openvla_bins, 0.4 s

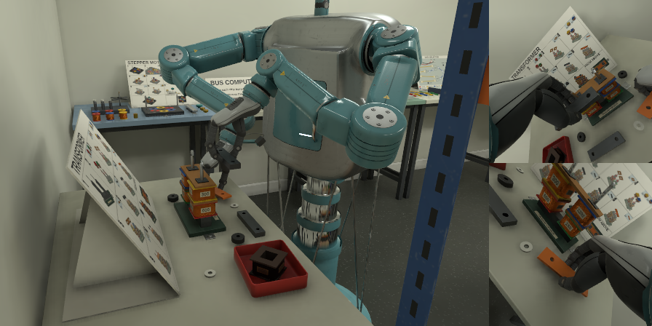R -87 74 1065, -4 95 32, -80 16 -58, 25, tips 14 26 124, 21 65 125, 4 66 126. L -42 -20 863, -4 95 32, 92 -9 37, 21, tips 15 -30 124, 20 -65 125, 4 -66 125. Base. Camera 451, 2 -94 -34

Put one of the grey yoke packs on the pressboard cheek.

128 128 128 128 128 128 27 128 128 128 128 128 128 128 128 128 78 111 135 128 128 128 16 128 128 128 128 128 128 128 128 128 128 128 128
